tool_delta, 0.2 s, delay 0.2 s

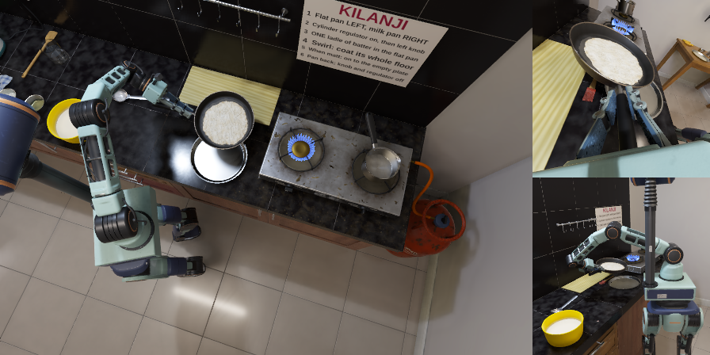R -343 1263 677, 78 50 -37, -7 -52 -85, 21. Base. Camera 2244, 0 96 29, 100 0 0

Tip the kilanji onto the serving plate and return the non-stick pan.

R505501502504504521479 B500500500
